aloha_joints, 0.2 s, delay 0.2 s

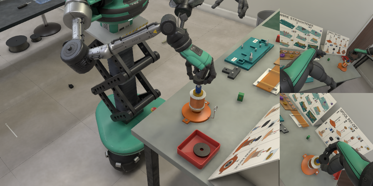R joints 72 43 -51 97 60 -78 21, 593 -158 171, 0 0 -100, 93 37 0, 34, tips 15 21 124, 24 71 126, 6 69 126, -10 43 56, -22 42 50. L joints 17 30 20 126 77 -79 44, 465 203 245, 6 -87 -49, -100 -5 -4, 96, tips 15 12 123, 21 -106 124, 4 -106 125, -13 -107 122, -28 -104 102. Torso joints 234. Camera 995 -793 779, -55 49 -67, 71 70 -7
[0.294, 0.526, 0.345, 2.195, 1.350, -1.381, 0.761, 1.00, 0.015, 0.012, 0.123, 0.021, -0.106, 0.124, 0.004, -0.106, 0.125, -0.013, -0.107, 0.122, -0.028, -0.104, 0.102, 1.261, 0.759, -0.883, 1.701, 1.045, -1.357, 0.372, 0.35, 0.015, 0.021, 0.124, 0.024, 0.071, 0.126, 0.006, 0.069, 0.126, -0.010, 0.043, 0.056, -0.022, 0.042, 0.050, 0.234]

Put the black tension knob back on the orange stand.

[0.293, 0.526, 0.346, 2.195, 1.350, -1.382, 0.761, 1.00, 0.015, 0.012, 0.123, 0.021, -0.106, 0.124, 0.004, -0.106, 0.125, -0.013, -0.107, 0.122, -0.028, -0.104, 0.102, 1.237, 0.753, -0.903, 1.730, 0.949, -1.371, 0.518, 0.20, 0.016, 0.037, 0.121, 0.022, 0.061, 0.123, 0.006, 0.063, 0.124, -0.010, 0.043, 0.056, -0.021, 0.041, 0.051, 0.234]
